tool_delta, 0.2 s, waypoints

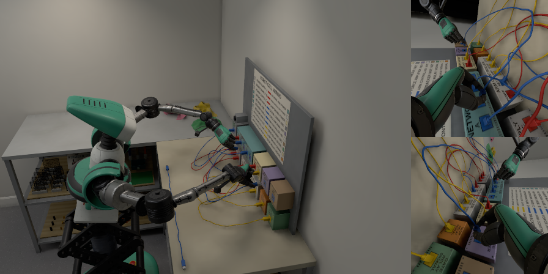R 205 923 1230, 69 71 13, -18 0 98, 3, tips 15 35 124, 16 61 125, 7 45 64, -10 42 57, -21 42 52. L 143 923 1552, 70 71 13, -19 0 98, 3, tips 15 -33 124, 16 -58 126, 7 -45 64, -10 -42 57, -21 -41 52. Base. Camera 1091, 0 48 88, 100 1 0

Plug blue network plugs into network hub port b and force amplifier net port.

R496501505501499501497t501506498i501494498m500500500r500500500l500500499 L497500505500499500497t501486496i502514495m500500500r500501499l500500499 B500500500
